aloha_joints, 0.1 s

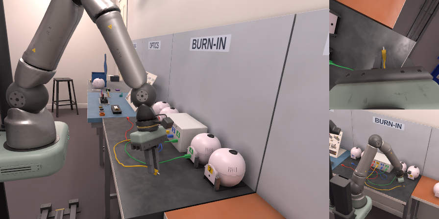R joints 19 23 -12 128 -10 17 40, 406 -246 84, 13 -23 -97, -87 -49 0, 11. Torso joints 505. Base. Camera 225 -768 425, 35 90 -27, 94 -34 7
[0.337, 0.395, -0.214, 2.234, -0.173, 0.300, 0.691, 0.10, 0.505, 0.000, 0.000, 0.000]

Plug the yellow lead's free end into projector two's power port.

[0.421, 0.426, -0.109, 2.166, -0.174, 0.315, 0.543, 0.00, 0.505, 0.000, 0.000, 0.000]
